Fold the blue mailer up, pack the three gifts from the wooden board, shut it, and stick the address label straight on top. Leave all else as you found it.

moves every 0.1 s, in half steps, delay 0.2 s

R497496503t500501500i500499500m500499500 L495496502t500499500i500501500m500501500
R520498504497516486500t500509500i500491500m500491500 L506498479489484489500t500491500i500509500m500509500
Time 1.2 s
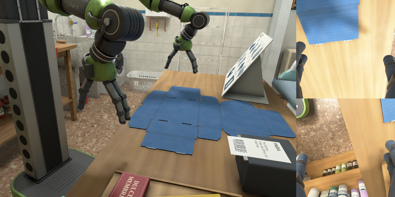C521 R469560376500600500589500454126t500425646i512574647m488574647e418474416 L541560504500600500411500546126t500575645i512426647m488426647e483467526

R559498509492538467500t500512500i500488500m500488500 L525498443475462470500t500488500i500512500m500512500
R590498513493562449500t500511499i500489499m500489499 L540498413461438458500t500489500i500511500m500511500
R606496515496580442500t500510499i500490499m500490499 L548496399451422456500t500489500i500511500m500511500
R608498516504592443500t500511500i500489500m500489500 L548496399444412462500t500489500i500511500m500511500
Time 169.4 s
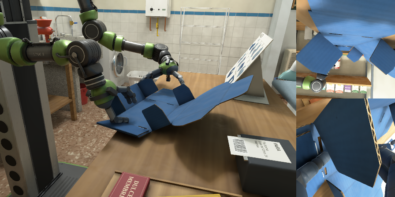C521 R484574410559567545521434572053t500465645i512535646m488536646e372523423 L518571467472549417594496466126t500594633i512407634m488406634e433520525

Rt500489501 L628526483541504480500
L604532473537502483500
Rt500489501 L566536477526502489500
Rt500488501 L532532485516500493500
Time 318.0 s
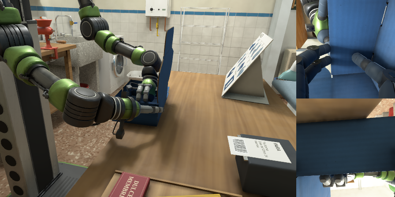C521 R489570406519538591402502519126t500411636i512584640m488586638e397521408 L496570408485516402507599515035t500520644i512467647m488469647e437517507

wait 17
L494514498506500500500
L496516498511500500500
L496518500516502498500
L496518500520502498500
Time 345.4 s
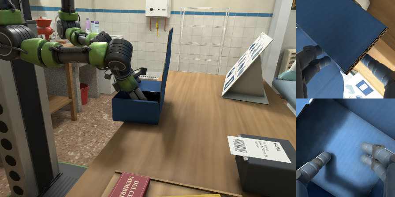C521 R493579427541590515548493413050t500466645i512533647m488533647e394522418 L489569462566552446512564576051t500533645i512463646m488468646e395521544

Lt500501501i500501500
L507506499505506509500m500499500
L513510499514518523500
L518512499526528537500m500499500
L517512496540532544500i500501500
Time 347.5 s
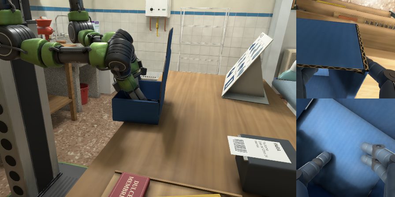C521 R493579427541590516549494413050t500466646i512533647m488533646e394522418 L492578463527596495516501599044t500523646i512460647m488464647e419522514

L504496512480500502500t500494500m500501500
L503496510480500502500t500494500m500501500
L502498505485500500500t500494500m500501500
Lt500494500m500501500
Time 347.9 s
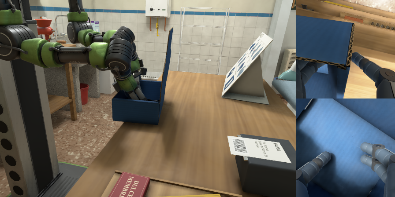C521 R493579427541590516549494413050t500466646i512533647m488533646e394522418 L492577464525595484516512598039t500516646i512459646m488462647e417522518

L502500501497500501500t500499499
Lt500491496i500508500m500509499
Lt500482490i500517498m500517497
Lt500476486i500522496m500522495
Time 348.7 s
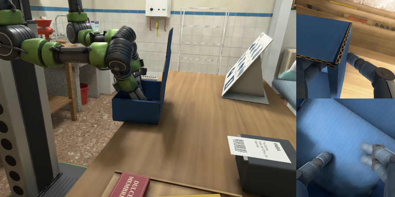C521 R493579427540590516549493413050t500466646i512533647m488533646e394522418 L492577466524595479515517597021t500508643i512470645m488471645e415523521

Rm500507502 L500496496494500500500
L500496496488500502500i500513497m500515496
L500494496484500502500
L500494496484500502500
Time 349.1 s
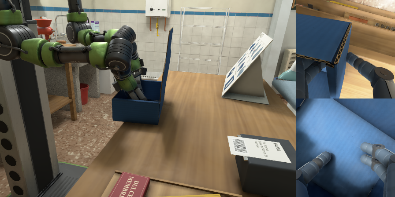C521 R493579427541590515548493413050t500466645i512533647m488533647e394522418 L492577466525594478515519597020t500507644i512470646m488470646e415523521

L500492496487500501500
hold
hold
Li500510497
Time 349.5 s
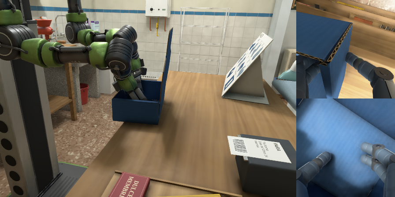C521 R493579427541590515549493413050t500466645i512533647m488533647e394522418 L492577466523593471515527595018t500506644i512472646m488472646e413523523

hold
hold
Rm500508502 Li500508498
hold
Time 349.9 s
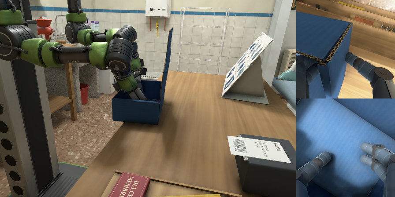C521 R493579427540590515549493413050t500466645i512533647m488533647e394522418 L492577466523593470515527595016t500506643i512473645m488473646e413523524

hold
Rt500492501 L500490494494500500500
L500488496489500500500
L500486496487500501500
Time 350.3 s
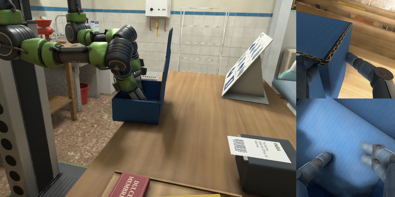C521 R493579427540590515549493413050t500466645i512533647m488533647e394522418 L492577466523593470515527595016t500506643i512474645m488474646e413523524

L501486498484500502500t500477488i500510497m500514496
Rm500508501 Lm500515496
Lt500477488i500510497
hold
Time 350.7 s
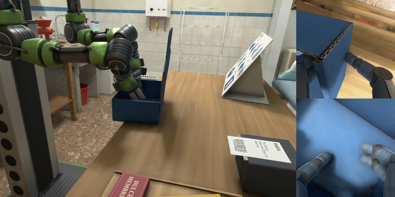C521 R493579427540590516549493413050t500466645i512533647m488533647e394522418 L492577466522591464514534593014t500505644i512475645m488474646e411523525

hold
Li500507498
Rt500492502 Lm500512496
Rm500507502
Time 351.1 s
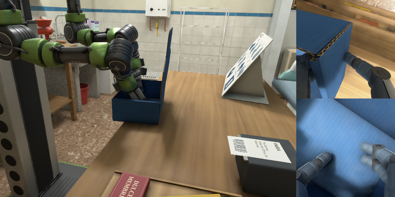C521 R493579427540590516549494413050t500466645i512533647m488533646e394522418 L492577467522590463514535593010t500504644i512478645m488477646e411523525

hold
hold
Rt500491502 Li500505498
hold
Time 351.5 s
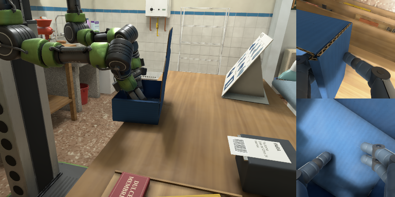C521 R493579427540590516549494413050t500466645i512533647m488533646e394522418 L492577467522590463514535593008t500503644i512478645m488477645e411523526

Rm500507503 Lt500476487i500508498m500513496
hold
L501492492503502499500i500507498
L501496492510500497500m500513495
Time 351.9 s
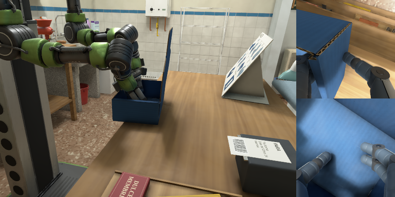C521 R493579427540590516549494413050t500466645i512533647m488533646e394522418 L492577467522590463514535593005t500502644i512480644m488479645e411523526

L501500492517500496500
L500500489524500495500
R499510502m500507502 L501500487519500497500
R499488502 Lt500479487
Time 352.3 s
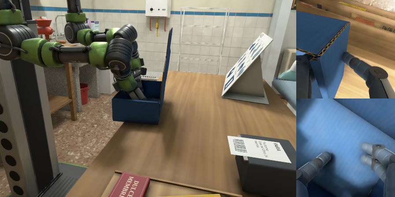C521 R493579427540590515549493413050t500466646i512533647m488533647e394522418 L492577467523592470514528595005t500500644i512479644m488478645e412523524

R510454508506504502500
R524416514513512501500t500495500m500503500
R530400527526530504500t500507498i500496499m500494498 Lt500481488i500513496m500518494
R529410540542552508500t500500499i500499500m500499498 L495500502501500498500
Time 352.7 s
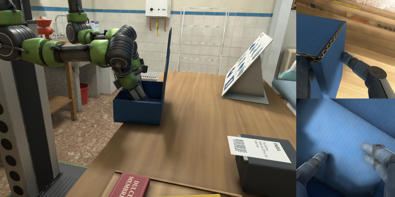C521 R494575427540590516547495412061t500458647i512533647m488539649e394522418 L493577466524594476514521597004t500498643i512477645m488477645e414523522

R528426553555566514500t500506499i500491500m500492499
R530436560562572517500t500512499i500489500m500487499
R531446567565572520500t500512500
R533458574564570522500t500512500i500495500m500489500
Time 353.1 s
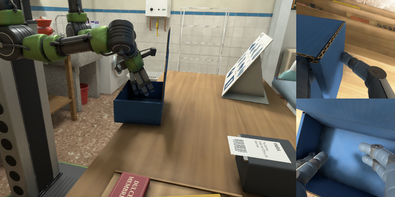C521 R500559435541587526517520404051t500463646i512528647m488534647e395522418 L492577466525594476515521597004t500498643i512477645m488477645e414523522

R530474581565568526500t500505500i500498500m500495500
R525490588564568528500t500505500m500496500
R523502596555556525500t500505499i500496499m500496499
R524510605540540518500t500501500i500499500m500499500
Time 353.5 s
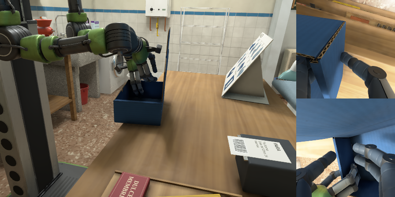C521 R506552448543580541473555421029t500475646i512521646m488522647e391523419 L492577466525594476514521597004t500498643i512477645m488477645e414523522

R519510586522522509500t500501500
R512508550509510504500
hold
R498500504
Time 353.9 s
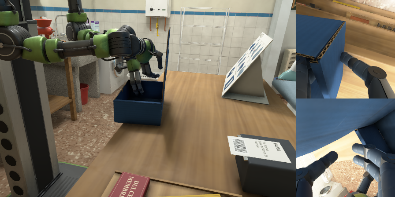C521 R510553465545575549450566444024t500478645i512519646m488520647e390523421 L492577466525594476514521597004t500498643i512477645m488477645e414523522

Ri500501500
hold
R497500501
hold
L495500502
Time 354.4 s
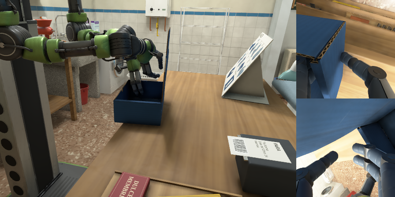C521 R510554466545575549450566445024t500479645i512520646m488520647e390523421 L492577466525594476514521597004t500498643i512477645m488477645e414523522

hold
L495500502
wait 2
R499508497501496498500
R500516494503492499500
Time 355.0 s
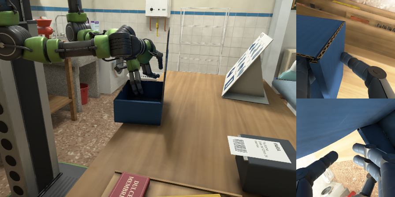C521 R510554466545575549450566445024t500479645i512520646m488520647e390523421 L492577466525594476514521597004t500498643i512477645m488477645e413523523

R500522494
R500524496 Lt500482489
R499526497
R498526499
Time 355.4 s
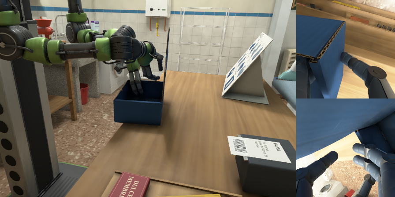C521 R510556465544574551452567444024t500479645i512520646m488520647e391523421 L492577466525594476514521597004t500498643i512477645m488477645e413523523

hold
R501520503i500504502m500506502
R501518503i500506502
Ri500508503m500510503
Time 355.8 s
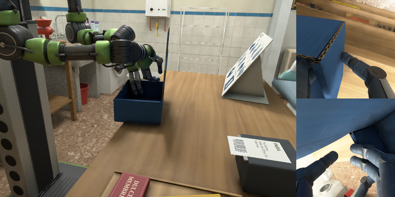C521 R510559464543574551452567444019t500479645i512515645m488513645e392522421 L492577466525594476514521597004t500498644i512477645m488477645e414523523

Ri500509503m500512503
Ri500510503m500514504
Ri500511503m500515504
R501520503i500512503m500516504
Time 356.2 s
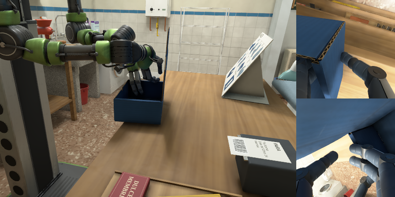C521 R510559464543575551451567444018t500479645i512515645m488513645e392522421 L492577466525594476514521597004t500498644i512477645m488477645e414523523

R500524504i500512504m500516504
Ri500513504m500517504
Ri500514504m500518503
R501510503i500515504m500519503
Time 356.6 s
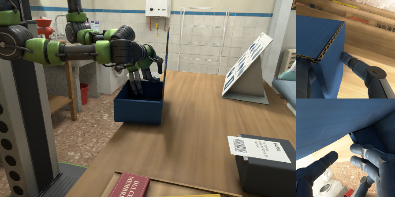C521 R510559464543574551451567444020t500479645i512516645m488515646e392522421 L492577466525594476514521597004t500498643i512477645m488477645e414523522

R501494503i500516504
R497480497i500516504m500519503
R493468491m500516502
R492470488
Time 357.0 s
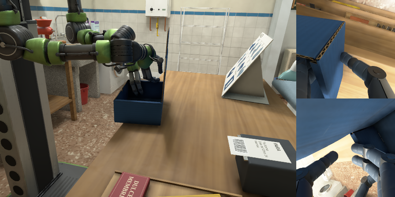C521 R510558464543575551451567443024t500479645i512519646m488520647e392523421 L492577466525594476514521597004t500498643i512477645m488477645e414523522

Ri500499499m500503500
Ri500491498m500490499
Ri500490498m500487498
Ri500492498m500489498
